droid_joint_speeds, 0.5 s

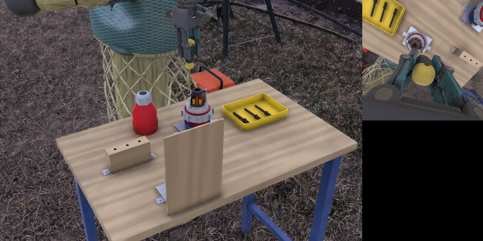R joints 111 55 83 121 -76 -92 57, 614 -201 316, 3 1 -100, 16 -99 0, 31. Torso joints 729. Base. Camera 1723 -943 913, -71 45 -54, 55 84 -2

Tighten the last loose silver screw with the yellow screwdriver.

[0.11, -0.03, -0.14, -0.01, 0.04, 0.02, 1.93, 0.81, 0.001, 0.000, 0.000, 0.000]
